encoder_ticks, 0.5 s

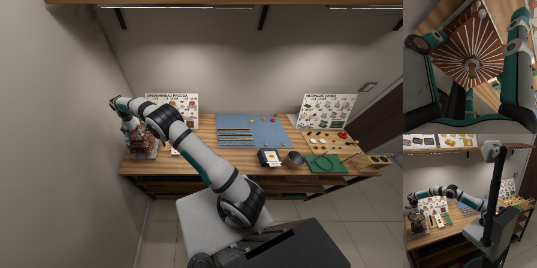R joints -31 59 54 0 67 141, 675 366 1064, 0 0 -100, -34 -94 0, 123, tips 0 -72 147, 97 -32 142, 41 55 147, -41 55 147, -89 -29 145. Torso joints 821. Base. Camera 15 164 1761, 58 -22 -78, -35 -94 0
1699,2716,2661,2048,2810,3650,123,0,-72,147,97,-32,142,41,55,147,-41,55,147,-89,-29,145,821,0,0,2048

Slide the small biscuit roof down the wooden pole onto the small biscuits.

1699,2717,2671,2048,2797,3650,108,0,-56,147,100,-33,140,38,42,147,-39,43,147,-90,-29,145,821,0,0,2048
